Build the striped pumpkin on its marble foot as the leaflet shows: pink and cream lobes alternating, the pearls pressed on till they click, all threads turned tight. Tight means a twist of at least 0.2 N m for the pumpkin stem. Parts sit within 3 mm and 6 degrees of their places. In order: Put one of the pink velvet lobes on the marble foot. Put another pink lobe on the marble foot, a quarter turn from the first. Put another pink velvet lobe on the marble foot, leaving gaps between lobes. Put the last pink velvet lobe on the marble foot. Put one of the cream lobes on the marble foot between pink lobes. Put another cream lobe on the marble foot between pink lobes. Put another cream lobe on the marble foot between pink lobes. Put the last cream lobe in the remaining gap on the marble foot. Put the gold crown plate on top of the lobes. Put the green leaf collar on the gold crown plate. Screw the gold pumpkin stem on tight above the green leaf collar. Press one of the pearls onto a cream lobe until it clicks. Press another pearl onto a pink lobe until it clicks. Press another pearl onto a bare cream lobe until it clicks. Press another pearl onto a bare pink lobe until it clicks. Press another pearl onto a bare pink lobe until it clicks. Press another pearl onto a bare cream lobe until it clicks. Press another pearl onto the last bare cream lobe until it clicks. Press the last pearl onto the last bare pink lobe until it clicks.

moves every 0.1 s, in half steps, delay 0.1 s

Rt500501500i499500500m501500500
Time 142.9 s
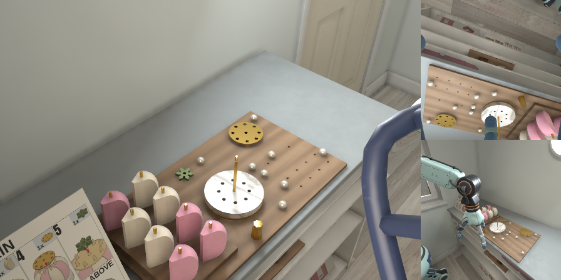C540 R613677448500600500422500438142t500418647i571541647m429541647e599596364

R484500504t500512500i490494500m510494500
R462500510500498500500
R435500515500494500500t500511499i491495499m509495499
R412502518500492500500t500507499i491495499m509495499
R391502517500492500500t500506500i490495500m510495500
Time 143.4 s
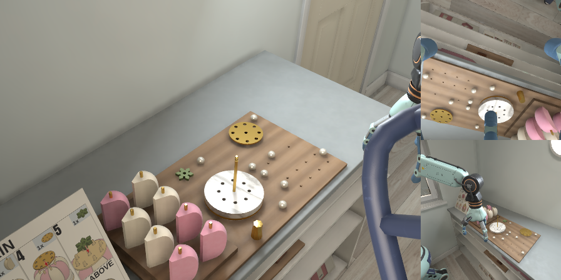C540 R603677450501600500424501435122t500431647i560534647m440534647e597597365

R378500511500490500500t500505500i490494500m510494500
R373500499499486502500t500506500i489494500m511494500
R370500488499484502500t500507500i490494500m510494500
R372500476499484502500t500508500i490494500m510494500
R373500466499484502500t500508500i490494500m510494500
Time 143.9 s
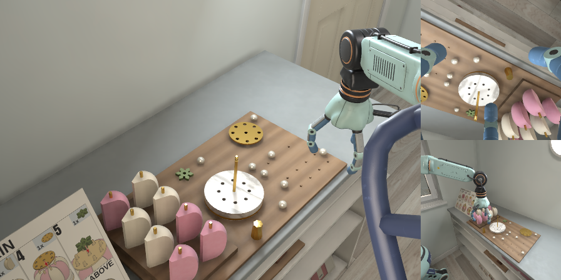C540 R569678450501600500432501427092t500441646i545526647m455526647e589599367

R376502460499486502500t500508500i490494500m510494500
R377502458499486502500t500509500i490494500m510494500
R382500460499488502500t500510500i490494500m510494500
R393500465499490502500t500512500i490494500m510494500
R413502471499492502500t500512500i489494500m511494500
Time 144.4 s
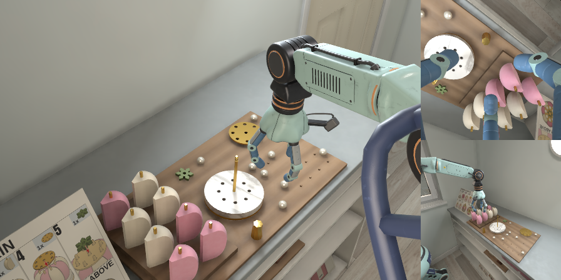C540 R533678438501600500443501418058t500456647i529517647m471517647e577601365

R432500476t500512500i489494500m511494500
R458500486499498502500t500512500i495497500m505497500
R483500495499498502500t500512500i496497500m504497500
Ri499499500m501499500
Rt500505498i489494496m511494496
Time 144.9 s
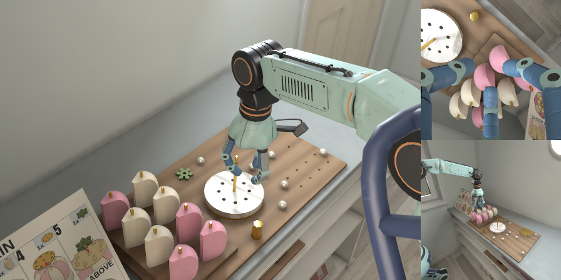C540 R523678435501600500445500417033t500473647i520511647m480511647e573602366

Rt500504500i499499500m501499500
Rt500506498i492496497m508495497 B501499501
Rt500512496i488493493m512493493 B504495502
Rt500500501i503502501m497502501 B509490504
Rt500497502 B513485506
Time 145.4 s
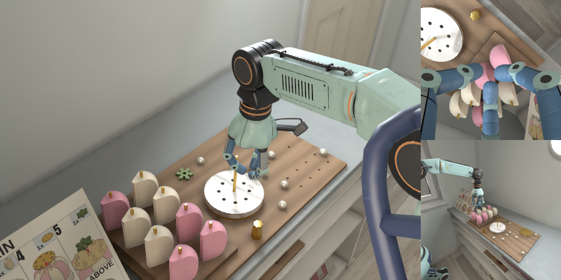C540 R523678436501600500445500416008t500484644i509505642m491505642e574602367

B517480509
B520476511
B523473512
B526470513
B529467514
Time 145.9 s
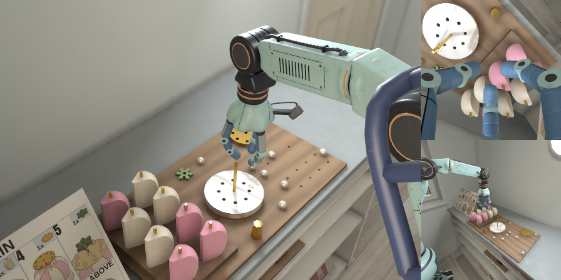C540 R522678451500600500449500414026t500479646i518510646m482510646e576602384

B530465515
B531464516
B531464516
B531464516
B531465515
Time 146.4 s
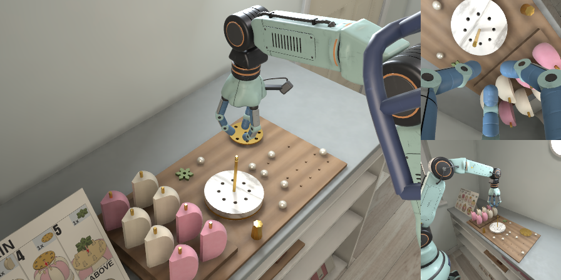C540 R520678470501600500453500412026t500479646i518510646m482510646e577602404

B530466515
B527468514
B525471513
B522475511
B519479510
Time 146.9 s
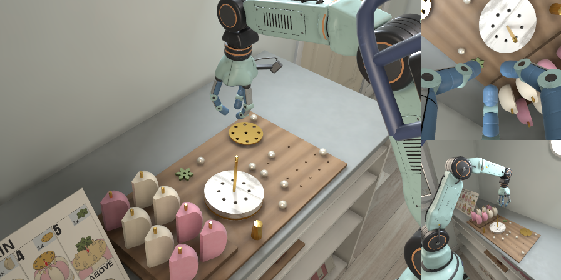C540 R517678488500600500458500409026t500479646i518510646m482510646e577602426

B515483508
B511487506
B506491503
hold
hold
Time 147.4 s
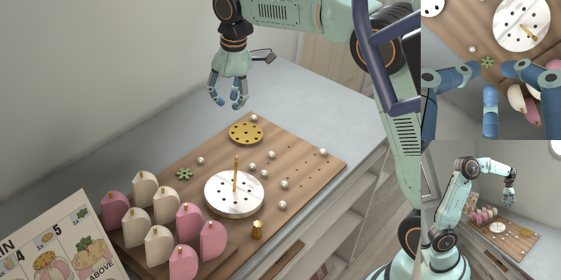C540 R515678496500600500460500408026t500479646i518510646m482510646e577602437

hold
hold
hold
hold
hold
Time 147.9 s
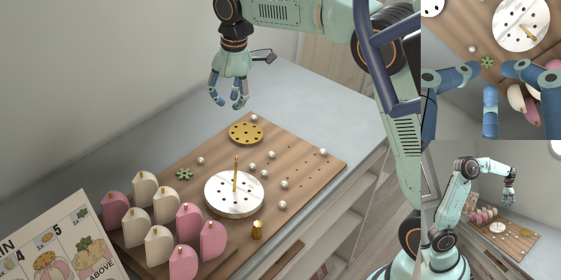C540 R515678496500600500460500408026t500479646i518510646m482510646e577602436

hold
R500484500
R499470496
R489484474500498500500
R476510447500496500500
R463530425500494500500
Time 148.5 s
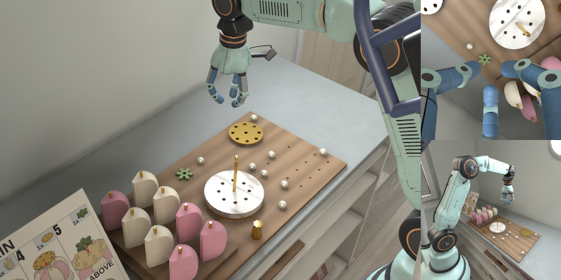C540 R513675492501600500461500408026t500479646i518510646m482510646e577601435

R459542411500492500500
R459550405500490500500
R458554401500488500500
R456552400498488501500
R455552402498488501500
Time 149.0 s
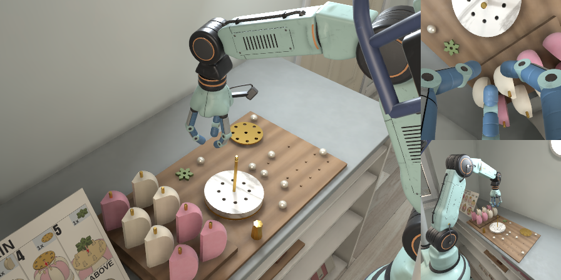C540 R502687467501600501469501405026t500479646i518510646m482510646e575599427

R457552404500488500500
R461548412500490500500
R466542424498492501500
R473536440
R484534462
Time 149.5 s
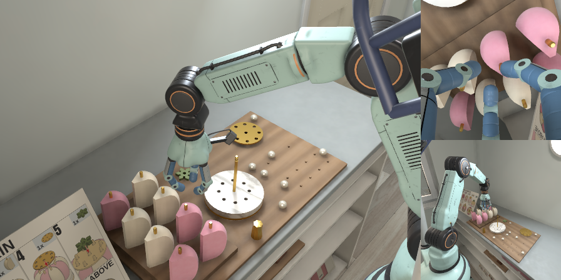C540 R492700443501600500478501402026t500479646i518510646m482510646e568601422

R492528483500498500500
R497516495
R500506500
hold
hold
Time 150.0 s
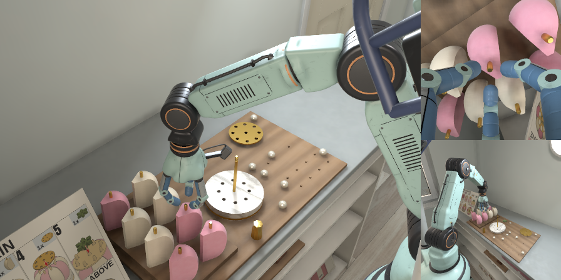C540 R490705440501600500479501402026t500479646i518510646m482510646e565603421

R499514502t500505500i496498500m504498500
R498528501
R498528501t500505500i496498500m504498500
R500520500t500505500i496497500m504498500
Rt500505500i496498500m504498500
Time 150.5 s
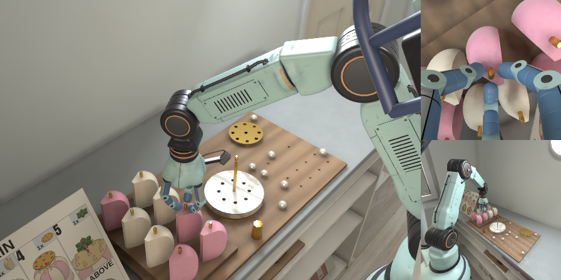C540 R490710440501600500479500402017t500484646i514508646m486508646e563604422

Rt500505500i496497500m504498500
R500500500t500505500i496498500m504497500
Rt500505500i496497500m504497500
Rt500505500i496497500m504497500
Rt500501499i498499499m502499499
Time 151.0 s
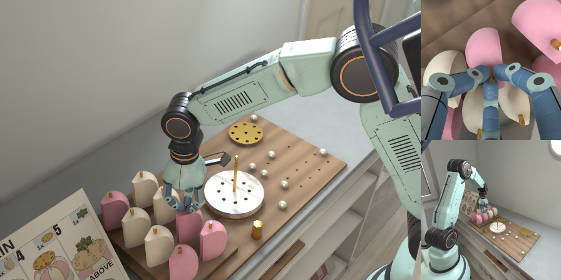C540 R490711440501600500479500402005t500491647i510505647m490506647e563604422

Rt500506496i492496495m508495495
Rt500510494i487493491m514492491
R500498500t500513493i484491489m517490489
R500494500m516491489
R500490500t500512493
R500486500
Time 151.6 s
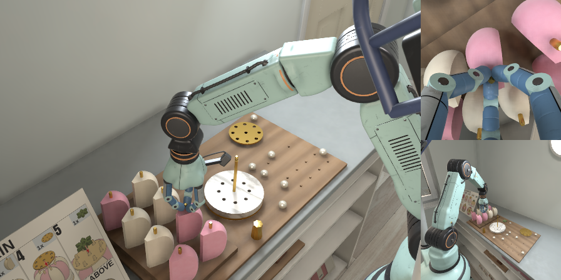C540 R490710440501600500479500402003t500492646i508505646m491505646e563604422

R500484500
R500480500
R500470500499500502500
R500458500
R500438500
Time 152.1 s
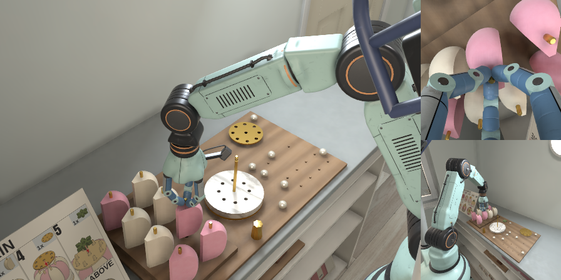C540 R490705440500600500479500402002t500492646i508504646m491505646e565603421

R500418500
R503398503
R509388511
R529398535
R553420563
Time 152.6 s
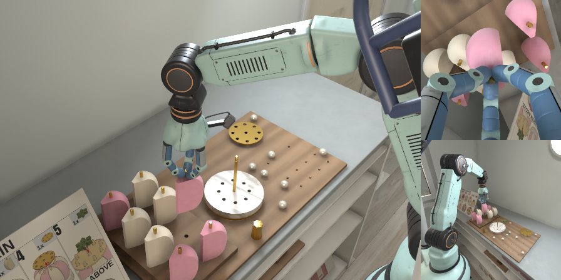C540 R492678442499600500479500402002t500492646i508504646m492505646e575597419

R572450583
R581480594
R584494599
R585498597
R585498597
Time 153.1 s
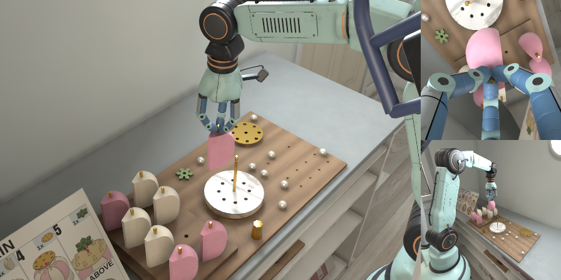C540 R512669466499600500479499402002t500492646i508504646m492505646e587594422

R581506594
R564542575
R541580551
R517606521
R500614500
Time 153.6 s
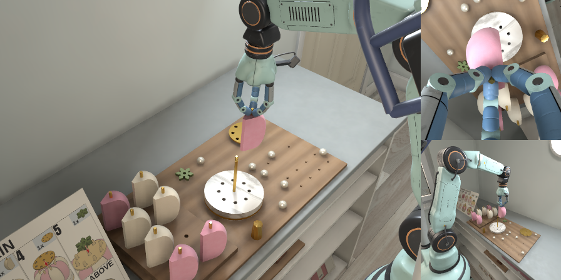C540 R528677484500600499479499402002t500492646i508504646m492505646e588594425

R494600492
R494582492
R495558496500502500500
R499538498
R501520498
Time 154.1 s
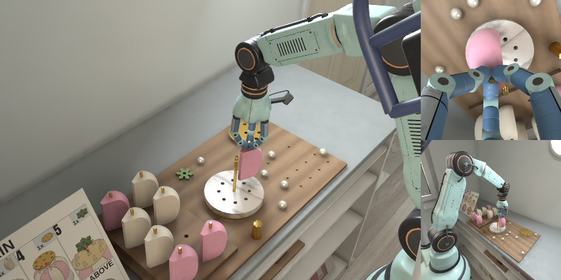C540 R527702484500600499479500402002t500492646i508504646m492505646e582598431

hold
hold
hold
R498500499502500501500
R494504498502500499500
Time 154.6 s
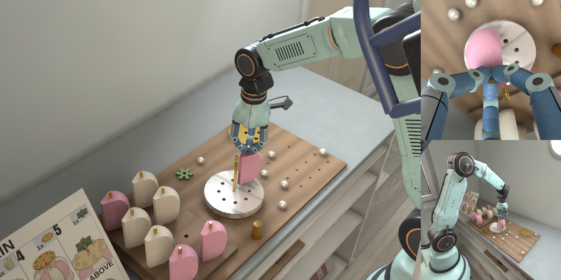C540 R527704483500600499479500402002t500492646i508504646m492505646e582598431

R494506498502500499500
R496506499
R500506500
R500504500
R500506500
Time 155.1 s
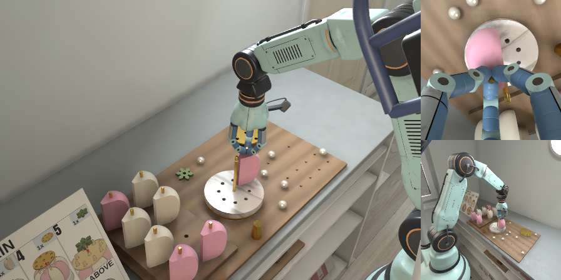C540 R526706483501600501479501402002t500492646i508504646m492505646e581599432

R500508500
R500510500
R500510500i484493491m515490490
R500508500
hold
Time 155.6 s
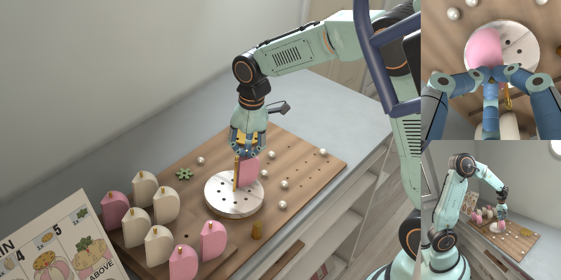C540 R526708483501600501479501402002t500492646i508505646m491505646e580599433

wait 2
Rt500506497i492496495m508495495
Rt500501500i499500500m501500500
R500498500t500498500i502501500m498501500
R500494500t500496500i504502500m497502500
R500482500t500489499i509505499m491505499
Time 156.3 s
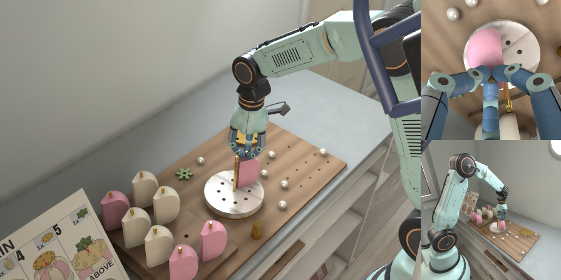C540 R526708483501600501479501402005t500491647i509506647m490506647e580599432

R499468498t500489500i509505500m491505500
R496456486i507504500m494504500
R488454469i503502501
R476472439
R465492413
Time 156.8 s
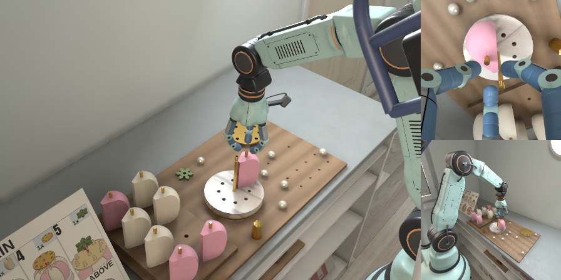C540 R525699480501600501479501402027t500479646i518511646m482511646e583597428

R460504399
R458508392
R456508392498498501500
R456508394
R459508397
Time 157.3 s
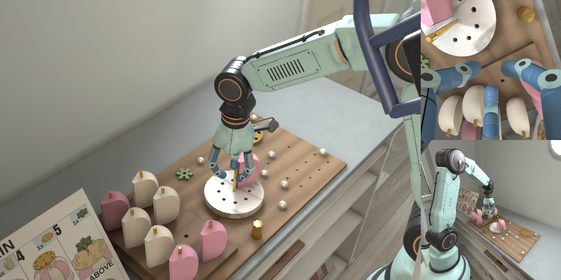C540 R515699453501600502479502402027t500478646i519511647m482511646e583594420

R463508404
R467508418498500501500
R473510436
R482516460
R493520481
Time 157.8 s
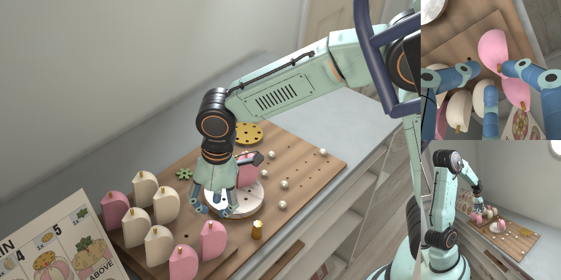C540 R505701430500600501479501402027t500478646i518511647m482511646e579595416

R497514495
hold
hold
hold
R500518500t500505500i495497500m504498500
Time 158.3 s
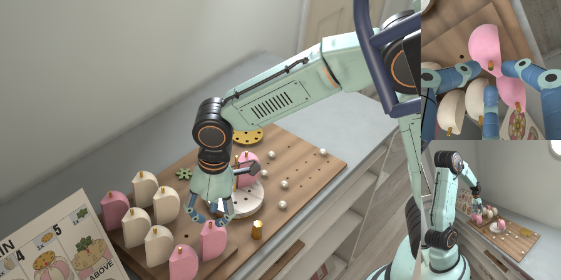C540 R504704427500600501479500402027t500478646i518511647m482511646e578596416

R498534499
R498532499i495497500m504498500
R500520500t500505500i495497499m504497500
R500510500i495497499m504497500
Rt500505500i495497500m504497500
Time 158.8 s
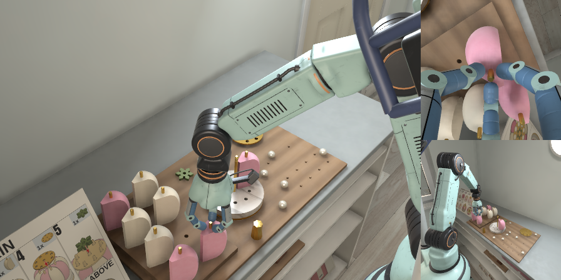C540 R504711427500600500479500402014t500485646i512507647m486508647e574597417

R500500500t500505500m504498500
Rt500505500i496498500m504498500
Rt500503500i495497500m504498500
Rt500499500i500499500m502499500
Rt500505497i493496496m506496496
Rt500511494i488493491m512493492
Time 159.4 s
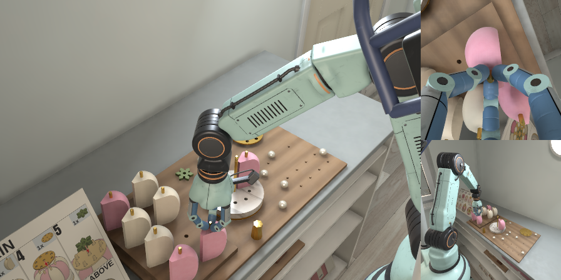C540 R504711427500600500479500402005t500489647i508505648m490506647e574597417

R500498500t500515492i483490488m516491489
R500494500
R500490500t500509496i489493494m510494494
R500486500
R500484500
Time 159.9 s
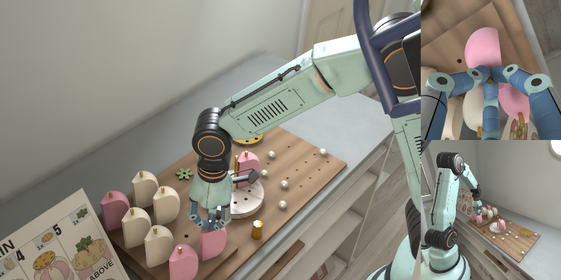C540 R504710427500600500479500402003t500490646i507505646m492505646e575597416

R500480500t500509495i489493493
R500470500
R500456500498502499500
R500436500498508499500
R503420505500516500500
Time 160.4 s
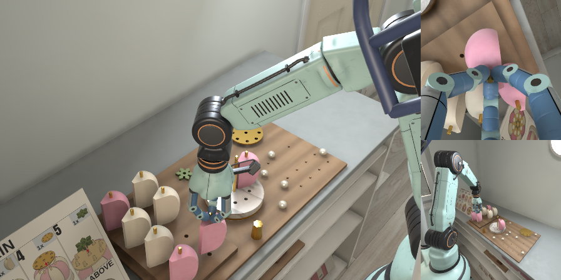C540 R504702427500600500479500402003t500490646i507505647m492505646e579595416

R519416526500542500500t500510495i489492492m511493493
R537420552500566500500t500511494i487491491m512492492
R550446571499580498500t500513493i486490490m514492491
R555472578499586498500i485490490
R554488580501586498500
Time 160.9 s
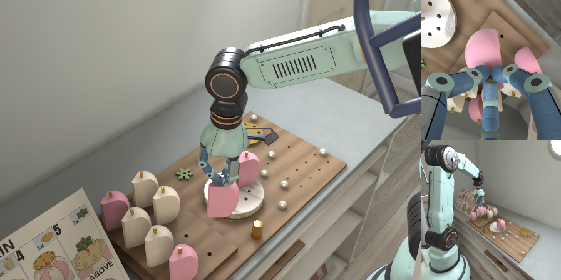C540 R511682437499600500438499422003t500490646i507504646m492504646e591591415

R557494583501586498500m514491491
R559502585501586498500
R554514586501584498500
R539548574501576498500
R522580554502562499500
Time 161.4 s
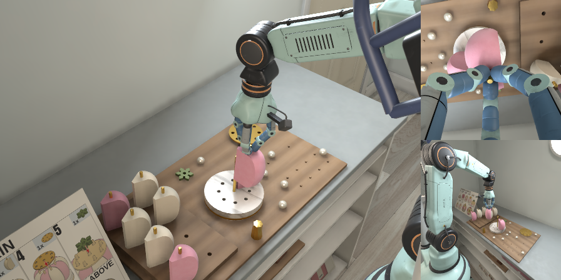C540 R526682460499600499400499491003t500490646i507504646m492504646e596591416

R505588533502536499500
R496578515
R495560505
R496540501
R498518499
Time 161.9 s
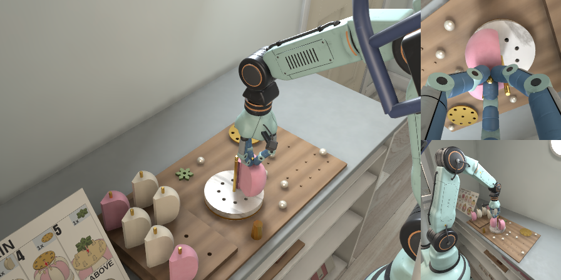C540 R528702468500600499402500521003t500490646i507504646m492504646e587594423

Rt500510495i490493493m510494494
hold
R500500500
hold
R498502501499500498500
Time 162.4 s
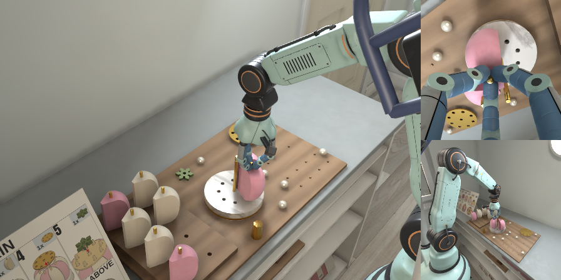C540 R528704468500600500402500521003t500490646i508504646m492505646e586594424

R495504505497500497500
R493506504495500496500
R493506504
R497506503499500498500
R499506502
